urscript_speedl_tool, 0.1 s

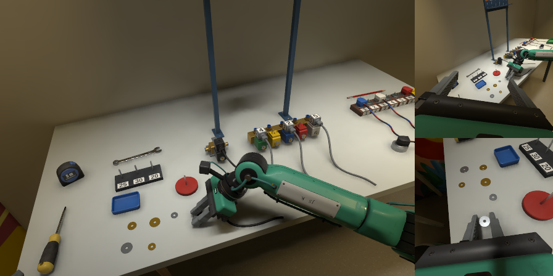R -87 620 439, -71 70 -9, -13 0 99, 25. L -329 314 177, 32 21 93, 85 37 -37, 110. Camera 639, -6 63 78, 100 9 0

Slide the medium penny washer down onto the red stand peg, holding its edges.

speedl(in_tool([0.092, 0.060, -0.079, -0.32, 0.00, 0.32]), a=5) # right
rq_move(212) # right
speedl(in_tool([0.000, 0.000, 0.000, 0.00, 0.00, 0.00]), a=5) # left
rq_move(0) # left
